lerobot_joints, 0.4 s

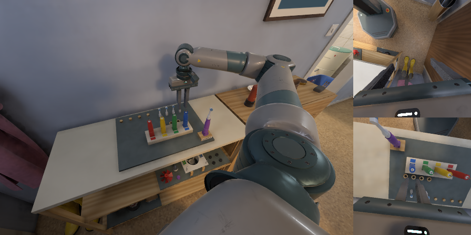R joints 83 76 -78 115 -89 95 -117, 487 -463 154, 0 1 -100, 41 91 1, 24. L joints -18 118 17 113 114 -77 29, 470 479 257, 0 0 -100, 0 100 0, 128. Torso joints 714. Base. Head -44 44. Camera 112 -57 603, 51 -50 -70, -70 -72 0
{"right_j1.pos": 83.4, "right_j2.pos": 76.4, "right_j3.pos": -78.3, "right_j4.pos": 115.0, "right_j5.pos": -88.9, "right_j6.pos": 95.0, "right_j7.pos": -117.4, "right_grip.pos": 19, "left_j1.pos": -17.7, "left_j2.pos": 118.0, "left_j3.pos": 16.6, "left_j4.pos": 113.3, "left_j5.pos": 113.6, "left_j6.pos": -77.0, "left_j7.pos": 29.0, "left_grip.pos": 100, "t1.pos": 713.9, "forward.pos": 0.0, "left.pos": 0.0, "turn_left.pos": 0.0, "pan.pos": -44.1, "tilt.pos": 44.1}

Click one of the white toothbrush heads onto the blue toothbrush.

{"right_j1.pos": 80.3, "right_j2.pos": 67.3, "right_j3.pos": -79.0, "right_j4.pos": 95.9, "right_j5.pos": -93.5, "right_j6.pos": 91.9, "right_j7.pos": -127.8, "right_grip.pos": 19, "left_j1.pos": -17.5, "left_j2.pos": 117.9, "left_j3.pos": 16.5, "left_j4.pos": 113.4, "left_j5.pos": 113.6, "left_j6.pos": -77.1, "left_j7.pos": 29.0, "left_grip.pos": 100, "t1.pos": 714.0, "forward.pos": 0.0, "left.pos": -0.1, "turn_left.pos": 0.0, "pan.pos": -44.1, "tilt.pos": 44.1}
